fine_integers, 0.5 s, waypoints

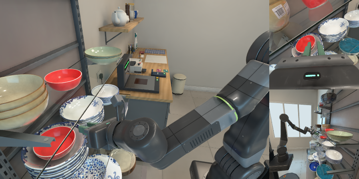R 603 91 180, 85 -38 -36, -49 -84 -26, 21. Camera 409 408 519, 12 -86 -50, -99 -15 2
60345,9070,17989,23703,-8697,17266,2080

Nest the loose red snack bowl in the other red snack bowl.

68373,5690,12393,23720,-8699,17256,2080
